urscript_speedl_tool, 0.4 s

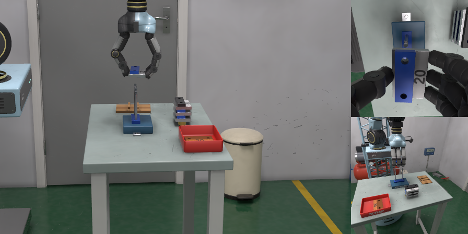R -111 344 1750, 0 100 1, 100 0 2, 44, tips 0 -35 175, 30 33 178, 0 33 178, -30 33 178. Camera 533, 0 27 96, 100 -1 0

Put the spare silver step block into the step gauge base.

speedl(in_tool([-0.013, 0.003, 0.018, -0.01, 0.00, -0.14]), a=5)
rq_move(205)
set_thumb([0.000, 0.000, 0.000])
set_index([0.000, 0.000, 0.000])
set_middle([0.000, 0.000, 0.000])
set_ring([0.000, 0.000, 0.000])
